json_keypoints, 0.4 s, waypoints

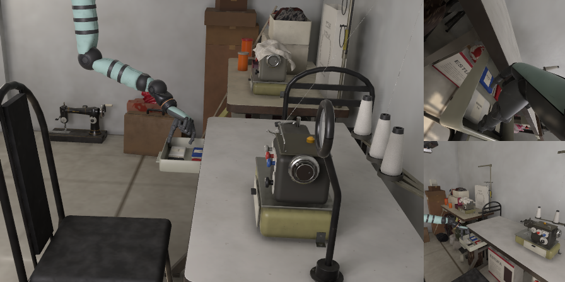R 421 -193 53, 1 -50 -87, 99 -10 7, 55, tips 15 -10 124, 23 75 125, 5 45 63, -12 43 55, -28 40 51. Base. Camera 585 -2005 742, -3 94 -35, 100 4 4
{"arm": {"points": [420.4, -132.7, 156.7, 384.2, -189.0, 50.3, 458.3, -196.3, 55.2], "thumb": [15.0, -9.5, 123.5], "index": [23.0, 75.1, 125.4], "middle": [5.0, 45.1, 62.9], "ring": [-11.8, 42.7, 55.4], "little": [-27.8, 40.3, 51.0]}, "base": [0.0, 0.0, 0.000]}

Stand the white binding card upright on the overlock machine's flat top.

{"arm": {"points": [420.6, -132.7, 118.3, 384.4, -189.0, 11.9, 458.8, -196.3, 16.8], "thumb": [15.3, -10.2, 123.5], "index": [23.2, 75.2, 125.4], "middle": [5.0, 44.4, 63.7], "ring": [-11.5, 41.9, 56.0], "little": [-27.6, 40.4, 51.0]}, "base": [0.1, 0.0, 0.000]}
